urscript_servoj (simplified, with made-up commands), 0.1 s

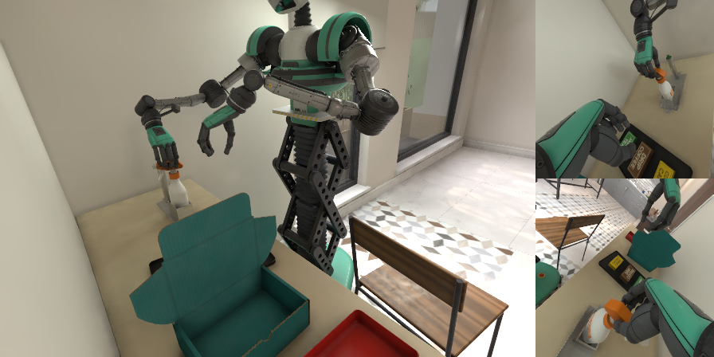R joints 53 22 -41 59 79 -83 -70, 548 -118 218, -1 0 -100, 1 100 0, 19, tips 16 27 125, 21 64 126, 4 59 125, -13 54 122, -28 56 109. L joints 36 45 -33 112 57 -70 3, 489 140 311, 7 -5 -100, -77 63 -9, 29, tips 15 -25 124, 21 -69 126, 4 -68 125, -12 -69 122, -28 -71 109. Torso joints 426. Base. Camera 847 852 571, -54 -73 -42, -78 62 -7
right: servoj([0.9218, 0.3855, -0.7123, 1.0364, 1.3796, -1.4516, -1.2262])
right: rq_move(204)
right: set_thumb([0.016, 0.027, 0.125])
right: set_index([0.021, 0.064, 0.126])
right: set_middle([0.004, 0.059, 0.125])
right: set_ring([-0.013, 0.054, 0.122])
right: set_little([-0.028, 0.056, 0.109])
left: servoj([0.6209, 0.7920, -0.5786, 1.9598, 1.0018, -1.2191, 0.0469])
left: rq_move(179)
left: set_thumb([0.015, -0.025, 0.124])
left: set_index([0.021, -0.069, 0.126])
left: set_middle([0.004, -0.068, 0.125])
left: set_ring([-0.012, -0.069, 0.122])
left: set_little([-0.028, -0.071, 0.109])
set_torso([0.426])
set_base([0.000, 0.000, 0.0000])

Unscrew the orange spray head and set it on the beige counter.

right: servoj([0.9866, 0.3366, -0.7311, 0.9109, 1.4071, -1.5403, -1.4014])
right: rq_move(241)
right: set_thumb([0.016, 0.031, 0.124])
right: set_index([0.021, 0.062, 0.125])
right: set_middle([0.004, 0.058, 0.124])
right: set_ring([-0.013, 0.053, 0.122])
right: set_little([-0.027, 0.056, 0.109])
left: servoj([0.6198, 0.7931, -0.5779, 1.9633, 1.0016, -1.2195, 0.0490])
left: set_index([0.021, -0.069, 0.125])
left: set_middle([0.004, -0.069, 0.125])
left: set_little([-0.027, -0.071, 0.109])
set_base([0.000, 0.000, -0.0001])
